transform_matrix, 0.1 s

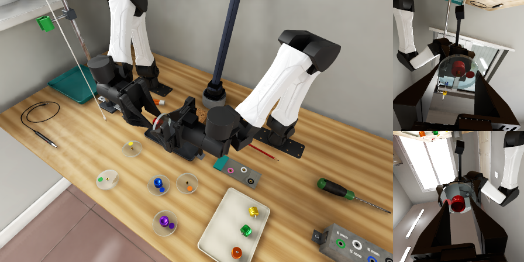R 342 -6 184, 0 100 0, -100 0 -1, 40. L 343 18 188, 0 -100 2, 100 0 -4, 69. Camera 618 311 634, -53 -35 -77, -54 84 -1
right matrix: 0.006 -1.000 0.000 0.342 0.001 0.000 1.000 -0.006 -1.000 -0.006 0.001 0.184; gripper: 0.040
left matrix: -0.038 0.999 -0.001 0.343 -0.018 -0.002 -1.000 0.018 -0.999 -0.038 0.018 0.188; gripper: 0.069

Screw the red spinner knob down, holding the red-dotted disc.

right matrix: 0.435 -0.900 0.000 0.344 -0.001 0.000 1.000 -0.006 -0.900 -0.435 -0.001 0.184
left matrix: -0.465 0.885 0.011 0.342 -0.018 0.003 -1.000 0.018 -0.885 -0.465 0.014 0.188; gripper: 0.059
